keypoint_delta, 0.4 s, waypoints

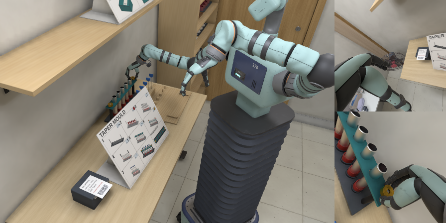R -169 938 1543, 0 100 0, -99 0 -12, 20, tips 13 23 104, 20 56 105, 5 57 105. L 117 515 802, 0 100 0, 86 0 51, 81, tips 13 10 103, 18 -89 104, 3 -90 105. Base. Camera 1067, 3 61 79, 100 -5 0

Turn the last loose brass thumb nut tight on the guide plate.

R500500501476500475519500521t503525491i498486496m499487496 L500500499500500501500500501 B500500500
